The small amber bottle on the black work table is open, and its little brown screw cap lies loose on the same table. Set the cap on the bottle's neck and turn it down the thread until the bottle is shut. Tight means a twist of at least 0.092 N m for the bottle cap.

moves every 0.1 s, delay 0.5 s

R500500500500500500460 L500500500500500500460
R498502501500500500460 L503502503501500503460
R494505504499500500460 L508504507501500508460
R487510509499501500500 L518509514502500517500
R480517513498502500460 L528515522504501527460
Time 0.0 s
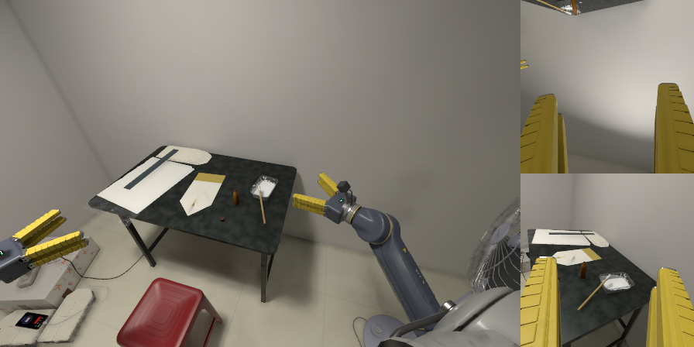C538 R541617379434507575575491566110e608653263 L372616339554507584416500554110e357625205

R474523517498502500461 L536520530505503534460e501500529
R471525520497502500500 L541521534504505539460e503501537
R470526520497502500500 L542522534504507541472
R470526520497502500500 L543523534503509541500
R469527520497503500500 L543523535502511541500
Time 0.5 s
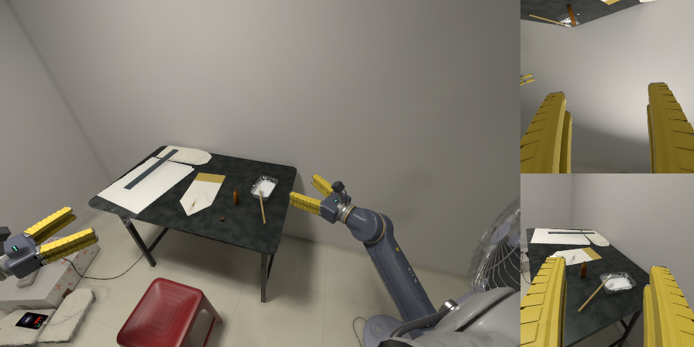C538 R537620382435508576575491565090e605654265 L377618343552514584417483554089e357625208

R470526521497503500500 L542522535501513540500
R470526520497503500500 L542522535500515539500
R471527521497502500500 L543523535499517538500
R471528521497502500500 L543523535498520537500
R471527521497503500500 L542523534497521536500
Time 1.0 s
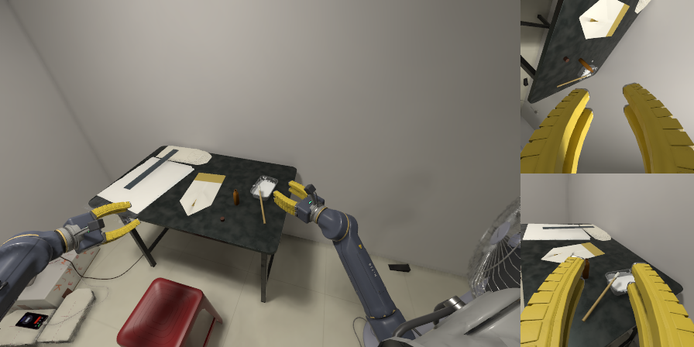C538 R520635393438511578578495562058e584661272 L401631362541544580463428559042e361626233

R471527521497503500500 L542523534496523535500
R472528522497503500500 L543524534494524534500
R475528522 L542525534493526533500
R478526520499501500500 L541527532492527531500
R484521516499501500500 L539530531490528529500
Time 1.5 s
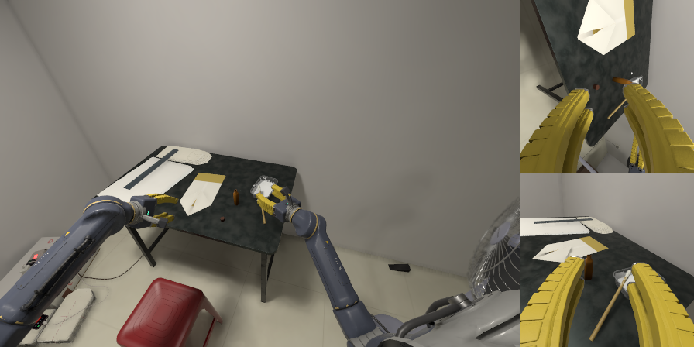C538 R504649404442515580581498559058e566663278 L423643381527569568535428560042e373622264

R490515511 L539533530489529527500
R495508506 L534535526490528523500
R499504502 L528538521493524517500
L519534514497516510500
L510526507499506504500
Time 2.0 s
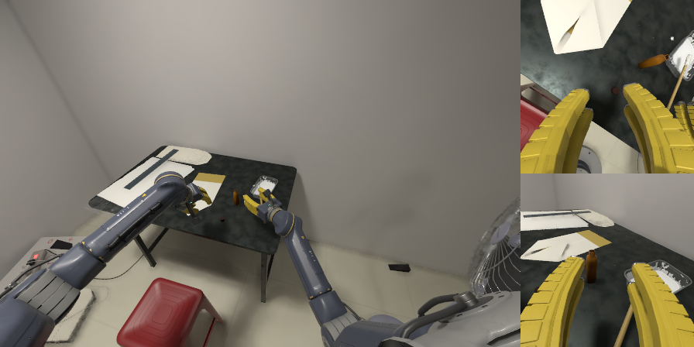C538 R492663415444517581582500557058e554662286 L445657398509587549590472534042e397611295

R500499500 L502515502
L500508500
hold
hold
L500501500
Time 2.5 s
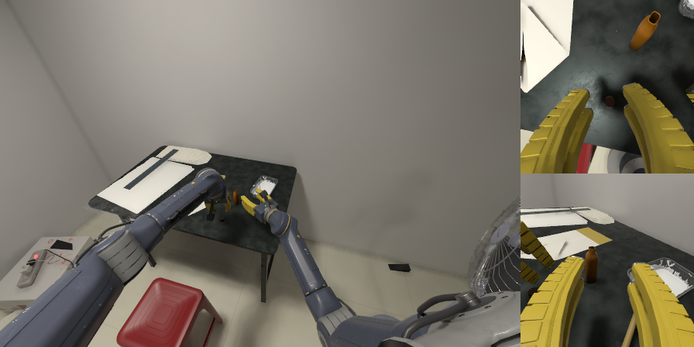C538 R490665416445517581583500556058e552661287 L457673408499593537600500501042e422605307

L500504499
L500508499
L499515499
L499520500
L500520500
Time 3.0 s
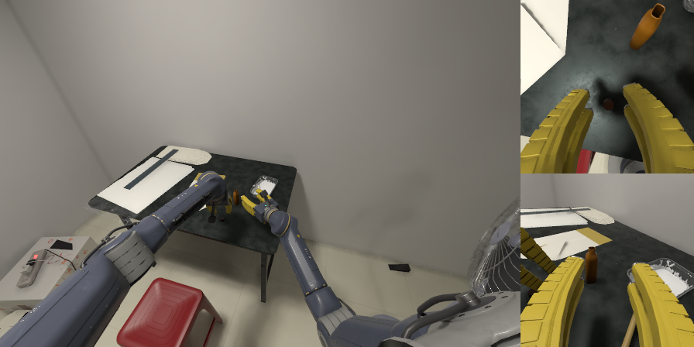C538 R490665417445517581583500556058e553661287 L457676408499593537600500502042e426606307

L500516500
L500513499
L500509499
L499505500
hold
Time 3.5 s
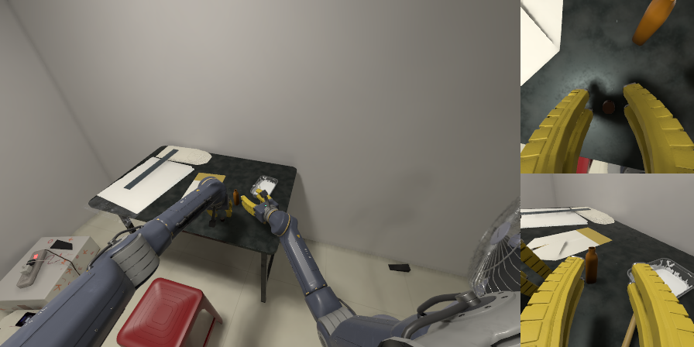C538 R490665416445517581583500556058e553661287 L457684408499593537600500502042e430608307

L500500500
hold
L500500500500500500460
L500500500500500500460
L500500500500500500460
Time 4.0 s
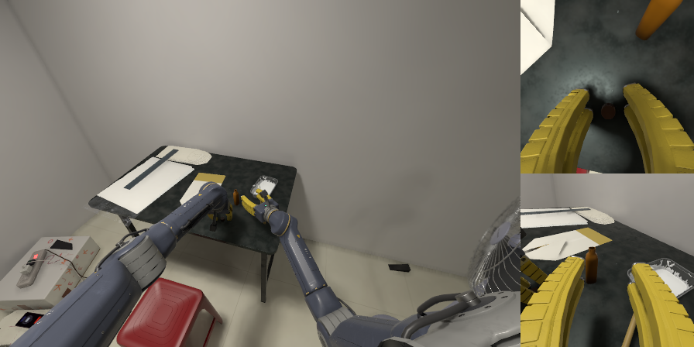C538 R490665417445517581583500556058e553661287 L457688408499593537600500502042e432609307

hold
L500500500500500500460
hold
hold
hold
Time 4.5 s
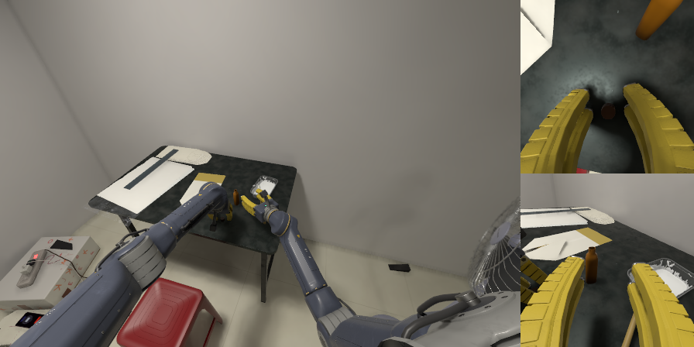C538 R490665417445517581583500556058e553661287 L457688408499593537600500502040e432609307

R500501500 L499500500
R497503501 L499497500
R494507501 L500490500
R488513502 L501478499
R484520503 L502467498
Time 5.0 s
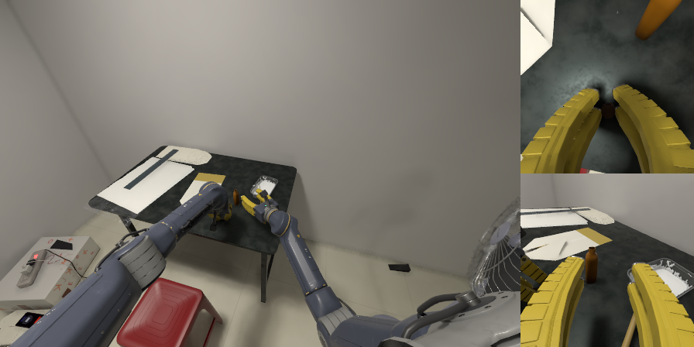C538 R490665417445517581583500556058e553661288 L457687408499593537600500502014e432609307

R481522504 L504461495e476490501
R482522503 L506458491
R486517502 L508458487
R492510501 L511460484
R497505501 L513464483
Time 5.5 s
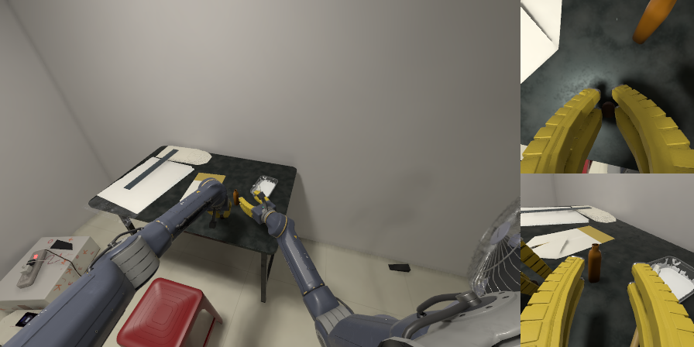C538 R486670417444517581583500556058e551661289 L457679407499593538600500502013e426608306

L512468483
L509478487
L506486492
L503494496
hold
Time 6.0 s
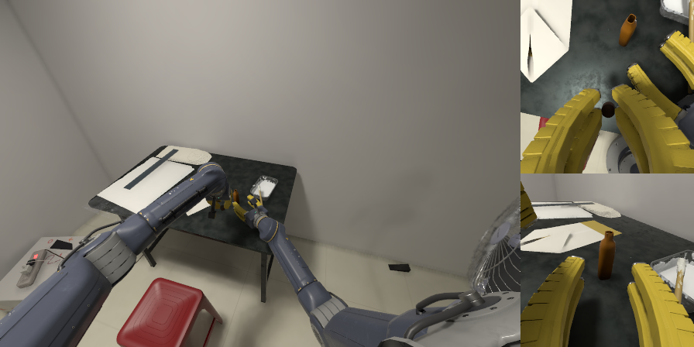C538 R480677419445517581583500556058e549659292 L462658400499592538600500502013e415604306

hold
hold
R498501503
R494502508500499500500
R489503515
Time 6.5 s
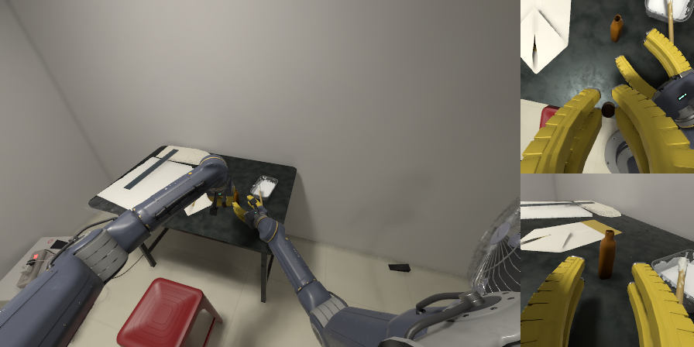C538 R480677419445517581583500556058e549659292 L464651396499593537600500502013e413602306

R486504520
R485504521
R488504519
R490504514
R494503510
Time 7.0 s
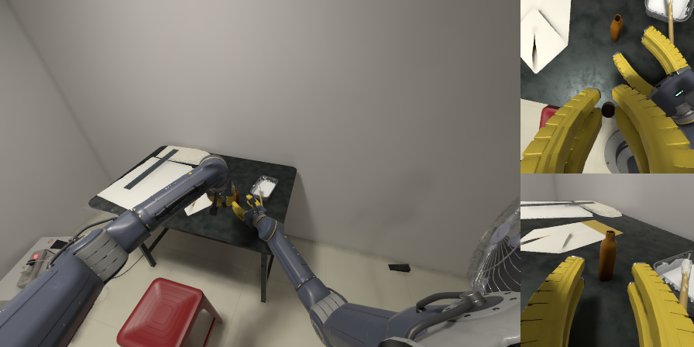C538 R477678422444517581582500557058e549657297 L465651396499593537600500502013e413602306

R497502506
hold
R500500500
hold
hold
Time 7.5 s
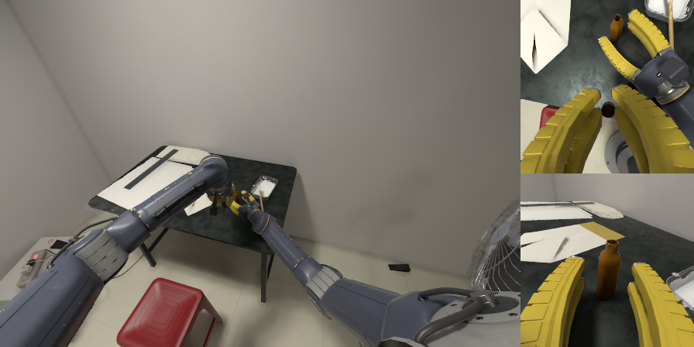C538 R472680430444517581582500557058e548651309 L465651396499593537600500502013e413602306

R500500500500500500460
R500500500500500500460
R500500500500500500460
hold
R500500500500500500460
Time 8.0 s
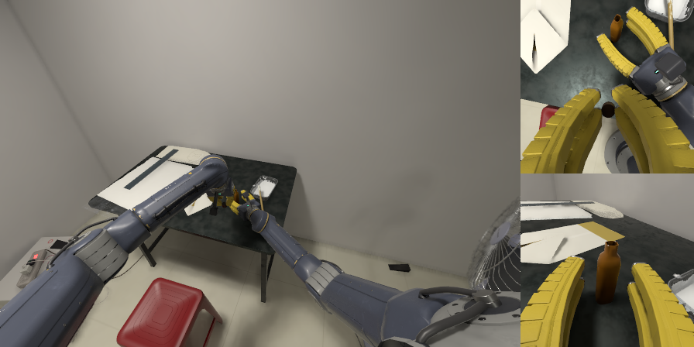C538 R471680431444517581582500557058e548650312 L465651396499593537600500502013e413602306

R500500500500500500460
R500500500500500500467
hold
R500499500
R499495499
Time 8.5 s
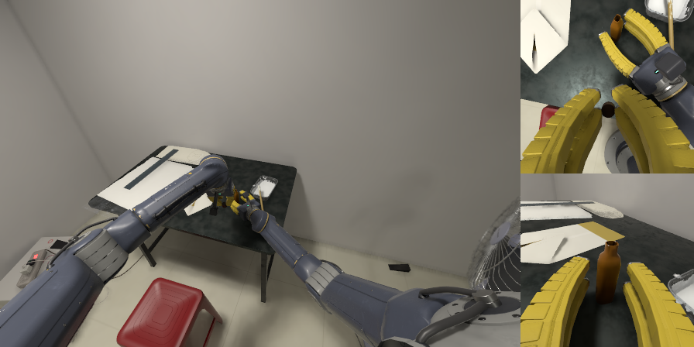C538 R471680431444517581582500557040e548650312 L465651396499593537600500502013e413602306

R499490497
R499486488 L502500499
R502485479 L504499498
R504490469500496500500 L507499497
R504496463500492500500 L510499496
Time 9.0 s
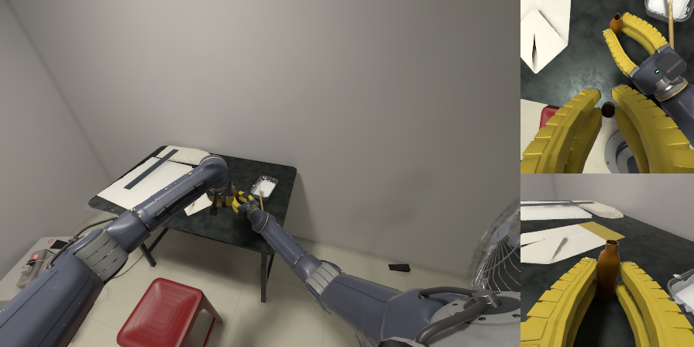C538 R471679431444517581582500557023e548650311 L465651396499593537600500502013e413602306

R503500459500489500500 L512500496
R501501457501487500500 L511500495
R502501458501486500500 L509501496
R502502458500486501500 L509502497
R501501459499486501500 L508502497
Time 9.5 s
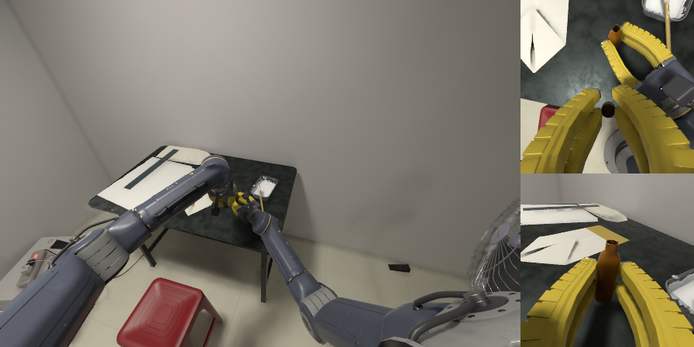C538 R472674419440518578579500561023e546658295 L467651395499593537600500502013e414603306

R502501464500488501500 L506502497
R502501473500491500500 L504503498
R500501483500494500500 L503504499
R500500492 L502504500
L501503500
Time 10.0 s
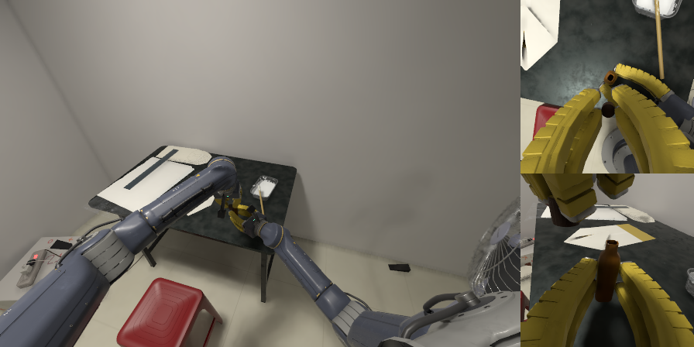C538 R473674397424518563564500577023e568660290 L472651393499593537600500502013e416604306

hold
hold
hold
L499503499
L499507499
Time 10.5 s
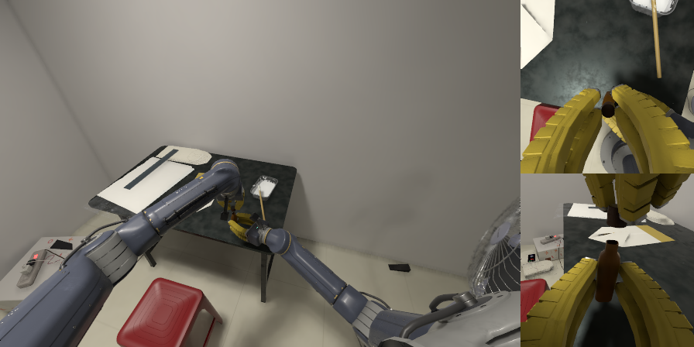C538 R474674389419518556557500582023e576658290 L474653393499593537600500502013e417604306

L500509499
L500508499
L500506500
L500505500
L500505500
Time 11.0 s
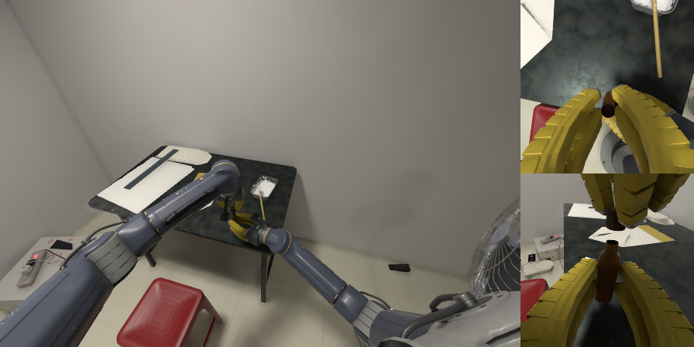C538 R474675389419518556557500582023e577658290 L474654392499593537600500502013e417605306

L500506500
L500506500
L500505500
hold
R500500500 L500501500
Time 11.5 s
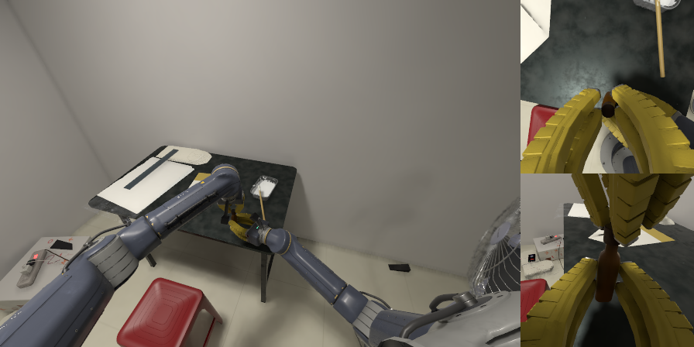C538 R474675389419518556557500582023e577658290 L474658392499593537600500502013e418607305

hold
hold
L500501500500500500518
hold
hold
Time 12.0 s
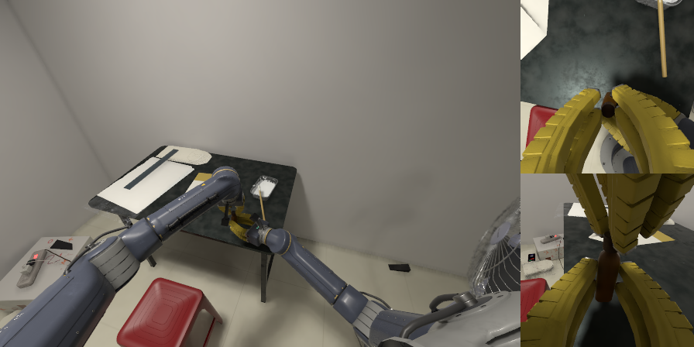C538 R474675389419518556557500582023e577658290 L474660392499593537600500502013e418608305

hold
hold
hold
L500500501497499500500
L500502501490498500500
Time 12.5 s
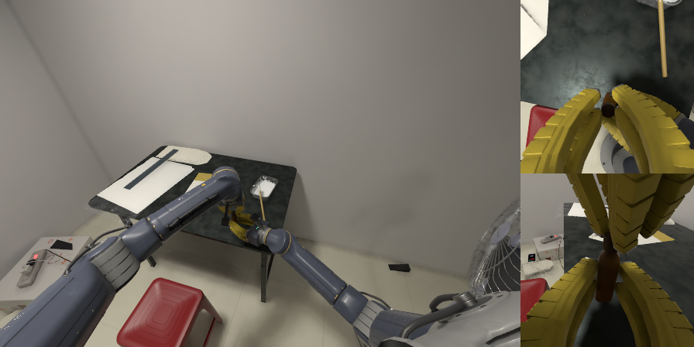C538 R474675389419518556557500582023e577658290 L474660392499593537600500502024e418608305

L499502501483492498500
L498503501479481497500
L497503501480473496500
L497503499485465496500
L494502497490459496500
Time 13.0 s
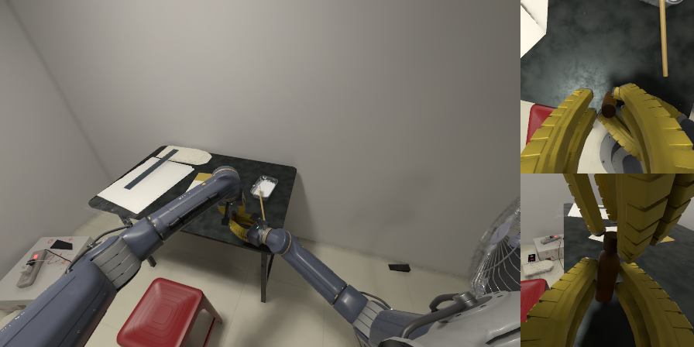C538 R474675389419518556557500582023e577658290 L474660393499595531600500503032e421606306

L495501496495455498500e502494502
L496500496499455500500
L497500496500455500500
L497500496500458500500
L497500496500467500500
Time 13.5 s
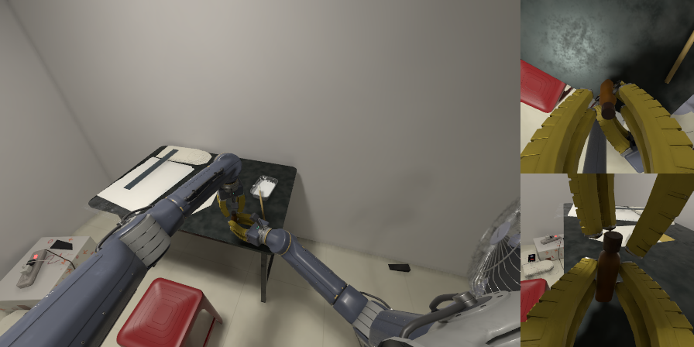C538 R474675389419518556557500582023e577658290 L472662392500600501585500552032e437597313

L499500497500478500500
L500501498500489500500
hold
L500500500
hold
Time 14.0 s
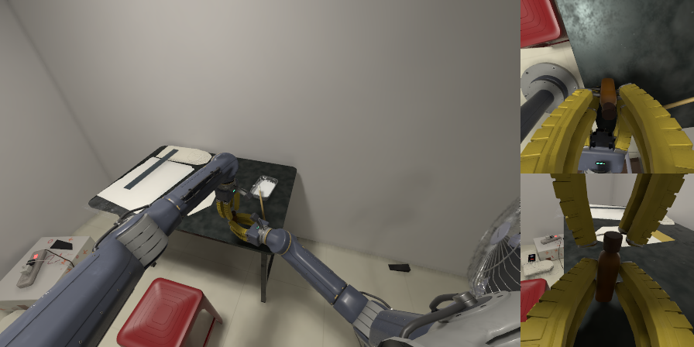C538 R474675389419518556557500582023e577658290 L470662390500600500531500595032e434597312

L500500500500500500468
hold
L500500500
hold
hold
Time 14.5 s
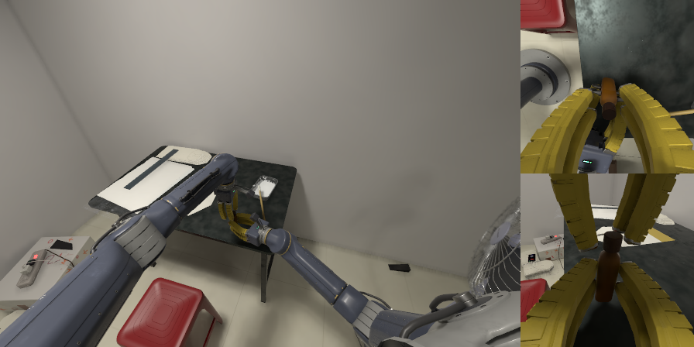C538 R474675389419518556557500582023e577658290 L470662390500600500517500598032e433598312

hold
hold
hold
L500501500500502500500
L500502501500511500500
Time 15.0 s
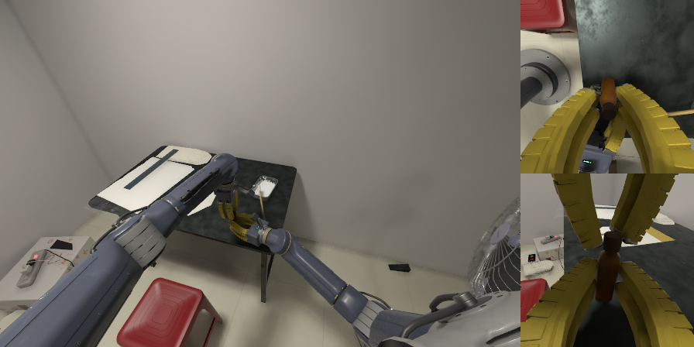C538 R474675389419518556557500582023e577658290 L470662390500600500517500598018e433598312

L501502502500521500500
L502502504500534500500
L503502505500544500500
L504502504500549500500
L504502504501551500500
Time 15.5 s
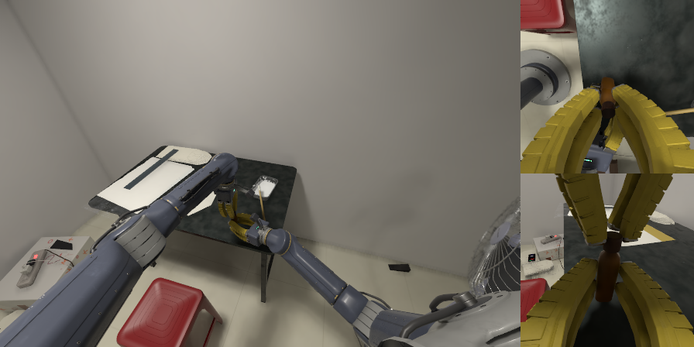C538 R474675389419518556557500582023e577658290 L470661390500600500523500597014e433598312

L505502503501552500500
L506502502501552501500
L506502501501551501500e505497502
L506503500500551500500e503497501
L505503499500551500500
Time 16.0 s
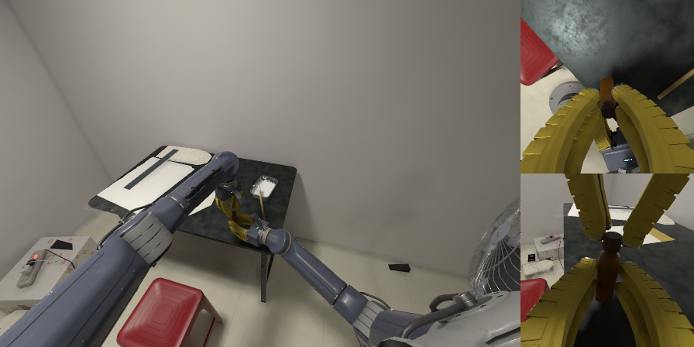C538 R474675389419518556557500582023e577658290 L471662392500600499578500563014e437596313

L506502497500552500500
L505502496500552500500
L504503495500551500500
L503503494500551499500
L502502494500551499500
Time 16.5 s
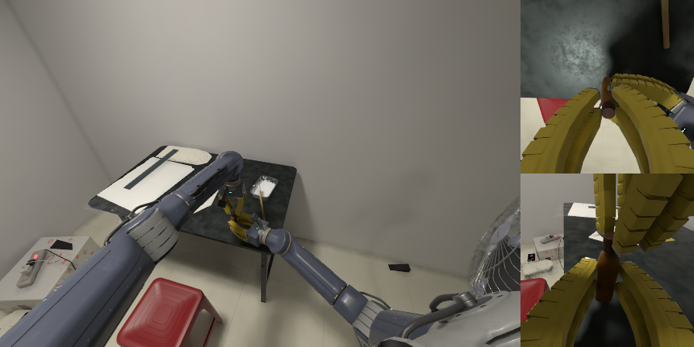C538 R474675389419518556557499582023e577658290 L475662393500600500595500468014e441595314

L501502494500552499500
L500502493500552500500
L498503493500551500500e489504498
L497503493500551500500
L496502494500551500500
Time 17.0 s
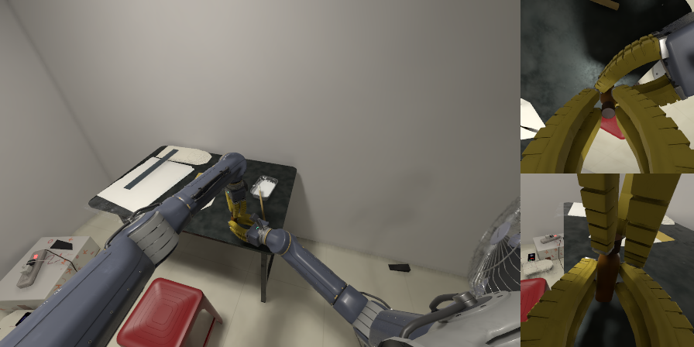C538 R474675389419518556557499582023e577658290 L477662390500600500532500405014e440597313

R500499500 L495502494499552500500
L495502496499551500500
L494503497500551500500
L493502497500551500500
L493502498500550500500
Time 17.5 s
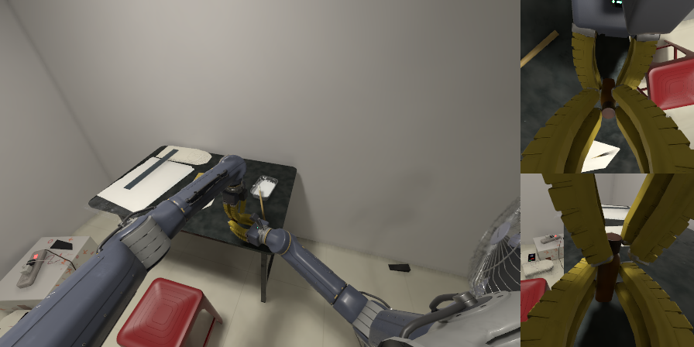C538 R474675389419518556557500582023e577658290 L477662387500600501452500412014e436599312

L495502499500543500500
L496503500500534500500
L497502500500526500500
L497502501500520500500
L498502500500514500500
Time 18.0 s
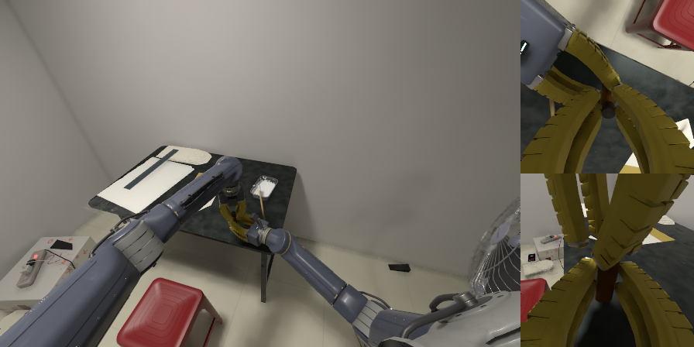C538 R474675389419518556557500582023e577658290 L474662386500600500400500493014e431601311

L498502500500510501500
hold
hold
L499502500499502500533
hold
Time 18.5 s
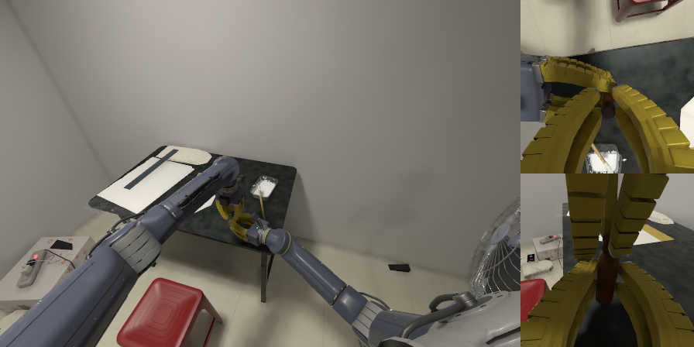C538 R474675389419518557558500582023e576658289 L472662386501600500406500535014e430601310

hold
hold
hold
hold
hold
